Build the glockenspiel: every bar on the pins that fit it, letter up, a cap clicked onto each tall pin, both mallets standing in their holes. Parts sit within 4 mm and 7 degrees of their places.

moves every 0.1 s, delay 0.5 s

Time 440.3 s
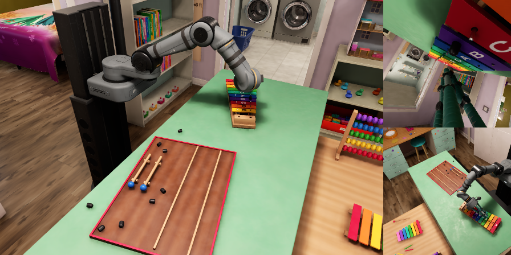C536 R569649549512543590465586463015e519579499

R504506505
R501502501
hold
hold
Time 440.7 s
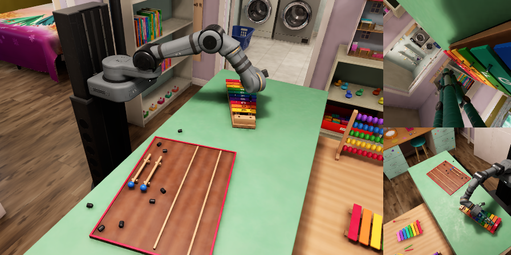C536 R579648566513529595489595472015e526588507

hold
hold
hold
hold
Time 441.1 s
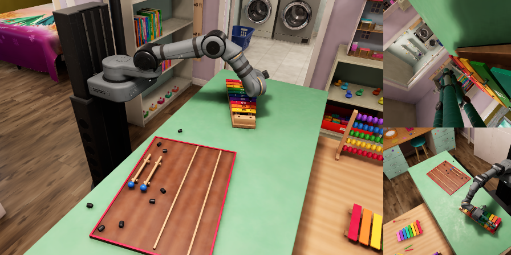C536 R581650570514525596497597476015e528593509

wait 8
R500505501502500500500
R499509502503500499500
R500510502
R500508500
R500507499
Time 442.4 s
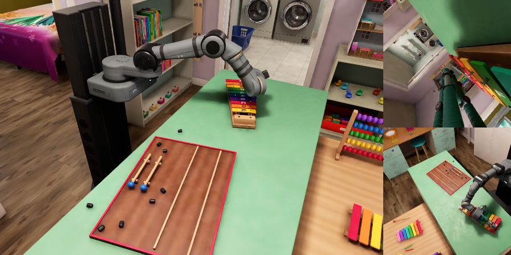C536 R581650570514525596496597475015e528592509

R500508498
R500514498497500501500
R499518497496500501500
R499522497495500501500
